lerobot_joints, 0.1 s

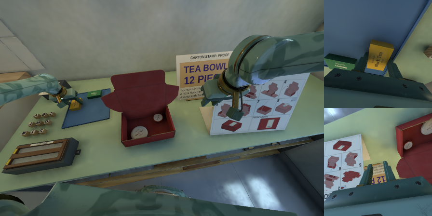R joints 130 40 -115 129 110 -80 99, 432 -140 238, 32 6 -95, -21 98 -1, 30. L joints 87 62 -108 55 114 -57 30, 540 593 25, 24 9 -97, -37 93 -1, 51. Torso joints 311. Base. Head 6 52. Camera 152 8 540, 62 6 -78, 10 -100 0
{"right_j1.pos": 129.6, "right_j2.pos": 39.9, "right_j3.pos": -114.9, "right_j4.pos": 129.1, "right_j5.pos": 110.2, "right_j6.pos": -80.1, "right_j7.pos": 98.8, "right_grip.pos": 28, "left_j1.pos": 86.8, "left_j2.pos": 62.2, "left_j3.pos": -108.3, "left_j4.pos": 55.2, "left_j5.pos": 113.9, "left_j6.pos": -57.4, "left_j7.pos": 30.3, "left_grip.pos": 46, "t1.pos": 310.9, "forward.pos": 0.0, "left.pos": 0.0, "turn_left.pos": 0.0, "pan.pos": 5.7, "tilt.pos": 51.6}

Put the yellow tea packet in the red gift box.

{"right_j1.pos": 129.6, "right_j2.pos": 40.0, "right_j3.pos": -114.9, "right_j4.pos": 129.2, "right_j5.pos": 110.2, "right_j6.pos": -80.2, "right_j7.pos": 98.8, "right_grip.pos": 28, "left_j1.pos": 88.6, "left_j2.pos": 63.7, "left_j3.pos": -108.3, "left_j4.pos": 57.6, "left_j5.pos": 113.0, "left_j6.pos": -59.0, "left_j7.pos": 32.0, "left_grip.pos": 42, "t1.pos": 310.9, "forward.pos": 0.1, "left.pos": 0.1, "turn_left.pos": 0.0, "pan.pos": 5.6, "tilt.pos": 51.6}
